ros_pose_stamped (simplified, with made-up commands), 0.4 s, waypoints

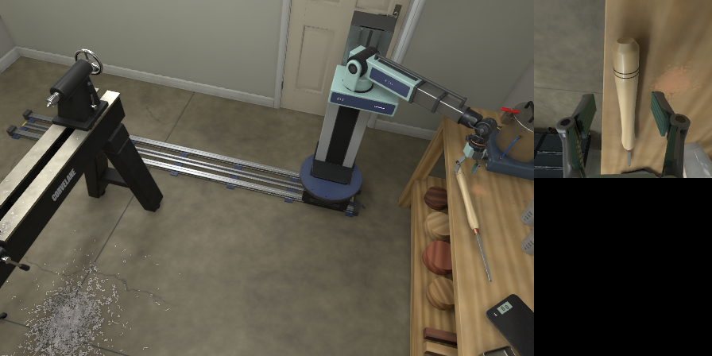R 436 558 86, 22 4 -97, -19 98 0, 67. Base. Camera 1782 -91 1381, -61 -12 -78, -26 96 5
pose: {position: {x: 0.4365, y: 0.5579, z: 0.0858}, orientation: {x: -0.096, y: 0.989, z: 0.010, w: 0.113}}
gripper: {position: 0.0670}
base: {forward: 0.0000, left: 0.0000, turn_left: 0.000}

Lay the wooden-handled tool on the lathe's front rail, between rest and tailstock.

pose: {position: {x: 0.4789, y: 0.5718, z: 0.0214}, orientation: {x: -0.100, y: 0.986, z: 0.014, w: 0.129}}
